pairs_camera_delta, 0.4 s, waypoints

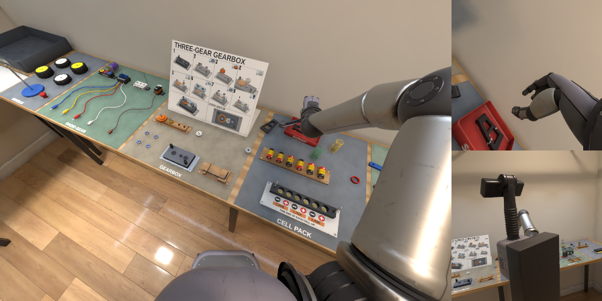R 302 -154 681, 23 7 97, 23 -97 2, 18, tips 13 16 105, 13 58 106, 5 37 63, -9 34 56. Base. Head 0 56. Camera 618, 0 -56 -83

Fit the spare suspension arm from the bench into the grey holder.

position x=-48 y=-15 z=+2 rotation rx=-13.9 ry=-7.6 rz=-25.3 grip=-12 thumb thumb_x=+0 thumb_y=+8 thumb_z=+0 index index_x=+0 index_y=-4 index_z=+0 middle middle_x=+0 middle_y=+0 middle_z=-1 ring ring_x=+1 ring_y=+0 ring_z=+0 | base forward=+0 left=+0 turn_left=+0.0 | head pan=-0.1 tilt=-0.1
